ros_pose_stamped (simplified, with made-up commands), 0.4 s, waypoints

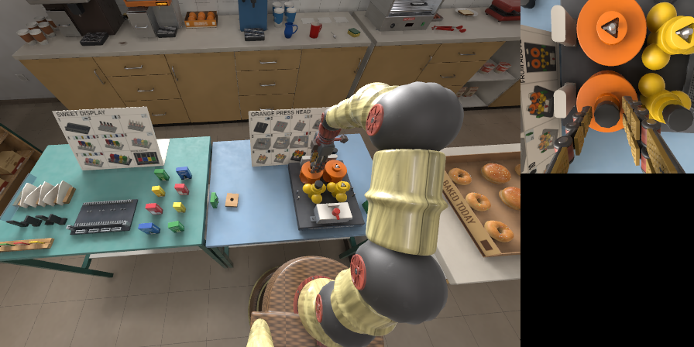R 590 -25 168, 0 1 -100, -97 -23 0, 45. Base. Camera 48 195 926, 53 3 -85, 6 -100 0
pose: {position: {x: 0.5900, y: -0.0252, z: 0.1678}, orientation: {x: -0.783, y: 0.622, z: 0.004, w: 0.004}}
gripper: {position: 0.0446}
base: {forward: 0.0000, left: 0.0000, turn_left: 0.000}

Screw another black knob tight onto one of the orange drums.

pose: {position: {x: 0.5899, y: -0.0246, z: 0.1682}, orientation: {x: -0.801, y: 0.598, z: 0.004, w: 0.003}}
gripper: {position: 0.0252}
base: {forward: 0.0001, left: 0.0001, turn_left: 0.000}
